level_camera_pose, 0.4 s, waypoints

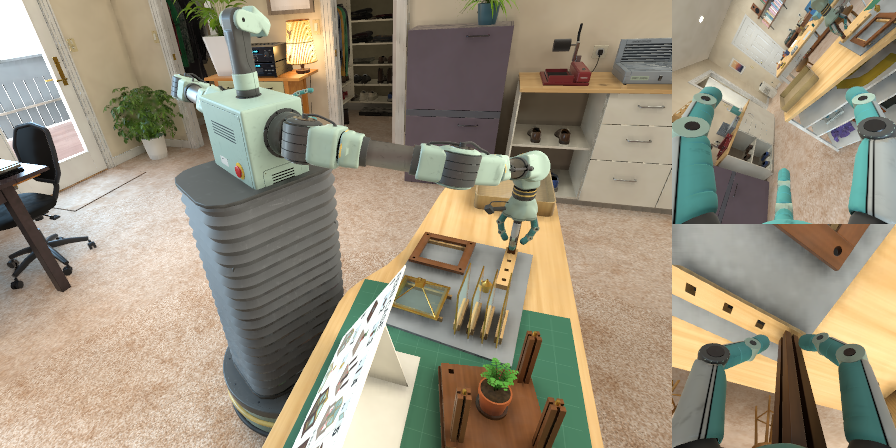R 483 669 928, 0 100 0, 49 0 87, 39, tips 0 -28 147, 24 14 147, -24 14 147. L -140 406 1540, 95 13 -29, -31 36 -88, 142, tips 0 82 147, 71 -41 147, -71 -41 147. Base. Camera 740, -4 52 85, 100 7 0
R621667482500600500549500587039t500500500i500500500m500500500 L465601635595513471469536412142t500500500i500500500m500500500 B500500500

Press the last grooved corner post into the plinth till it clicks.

R621667482500600500549500587028t500507500i495497500m506496500
